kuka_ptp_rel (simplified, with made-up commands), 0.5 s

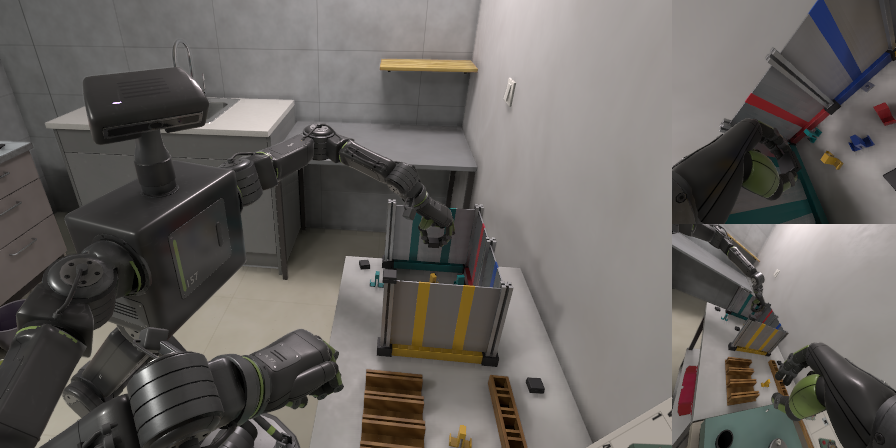R joints 66 66 -36 105 119 -74 -31, 434 -225 337, 12 32 -94, 33 88 34, 17, tips 15 31 124, 24 63 125, 6 63 125, -10 40 66, -21 40 59. L joints 103 81 -109 105 56 -65 45, 477 487 152, -7 21 -97, -96 -27 1, 24, tips 15 -27 124, 23 -66 125, 5 -66 125, -9 -40 59, -21 -40 54. Torso joints 390. Base. Camera 605 -554 793, -33 80 -50, 93 37 0

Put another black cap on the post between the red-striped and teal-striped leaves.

R: PTP_REL {A1 -0.08, A2 0.03, A3 -0.01, A4 0.04, A5 -0.01, A6 0.07, A7 -0.05}
R: GRIP(17.6)
L: PTP_REL {A1 8.90, A2 -7.61, A3 1.35, A4 -21.64, A5 12.78, A6 -1.64, A7 -19.34}
L: GRIP(9.0)
L: SET_ring({ring_x -0.4, ring_y -0.4, ring_z -1.1})
L: SET_little({little_x -0.9, little_y -0.7, little_z -2.2})
